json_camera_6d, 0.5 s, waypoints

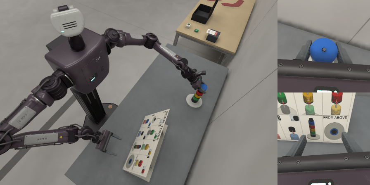R -130 328 909, 77 51 40, -27 81 -52, 85. L 502 -28 1138, 76 53 38, -30 80 -52, 55. Base. Camera 1937, 3 -53 -85
{"right": {"position": [-0.130, 0.328, 0.909], "rotation": [0.584, -0.292, -0.758, -0.268, 0.812, -0.519], "gripper": 0.085}, "left": {"position": [0.502, -0.028, 1.138], "rotation": [0.578, -0.282, -0.766, -0.297, 0.802, -0.519], "gripper": 0.055}, "base": [0.000, 0.000, 0.000]}

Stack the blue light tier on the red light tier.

{"right": {"position": [-0.130, 0.327, 0.909], "rotation": [0.583, -0.292, -0.758, -0.267, 0.812, -0.519], "gripper": 0.085}, "left": {"position": [0.501, -0.023, 1.148], "rotation": [0.577, -0.282, -0.766, -0.297, 0.802, -0.519], "gripper": 0.085}, "base": [0.000, 0.000, 0.000]}
